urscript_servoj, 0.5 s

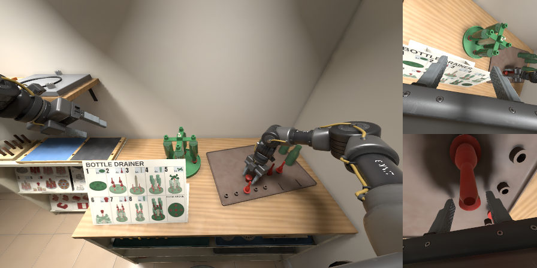R joints 81 43 -112 82 -57 11 17, 514 -337 42, -10 22 -97, -93 -38 0, 56. L joints 130 58 -108 118 -60 12 -18, 536 286 435, 44 -37 -82, -1 -91 41, 76. Torso joints 857. Base. Head -9 40. Camera 134 -13 713, 75 -12 -65, -15 -99 0
servoj([1.4080, 0.7589, -1.9480, 1.4334, -1.0022, 0.1848, 0.3004]) # right
rq_move(126) # right
servoj([2.2646, 1.0057, -1.8899, 2.0561, -1.0558, 0.2166, -0.3104]) # left
rq_move(78) # left
set_torso([0.857])
set_base([0.000, 0.000, 0.0000])
set_head([-0.1523, 0.7023])

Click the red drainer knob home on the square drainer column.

servoj([1.4072, 0.7575, -1.9479, 1.4306, -1.0019, 0.1858, 0.2992]) # right
rq_move(254) # right
set_base([0.000, 0.000, -0.0002])
